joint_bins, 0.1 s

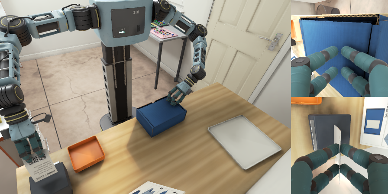R joints 93 84 -112 78 101 -42 -13, 522 -564 965, 50 2 -87, 87 4 50, 0, tips 19 -5 130, 19 7 130, -19 7 130, -19 -6 130. L joints 50 52 -78 93 111 -46 -72, 446 104 878, 1 -72 -69, -3 69 -72, 3, tips 19 10 131, 19 -10 131, -19 -10 131, -19 10 131. Torso joints 773. Base. Camera 951 -404 1513, -63 41 -66, 50 86 5

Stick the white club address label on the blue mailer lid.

128 128 129 128 128 127 128 0 128 128 128 128 128 128 128 128 128 128 128 128 128 128 128 128 128 128 128 7 128 128 128 128 128 128 128 128 128 128 128 128 128 128 128 128
